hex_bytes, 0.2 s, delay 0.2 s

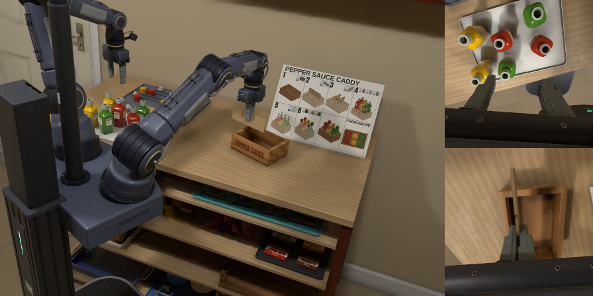R 161 811 1641, 0 100 0, 67 0 75, 3. L -354 720 1720, 0 100 1, 71 1 -71, 66. Base. Camera 962, 4 50 86, 100 -7 0

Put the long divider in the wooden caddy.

7FC7FC7FC800800800FF27FA8067FC8077FD80066788C6B4800
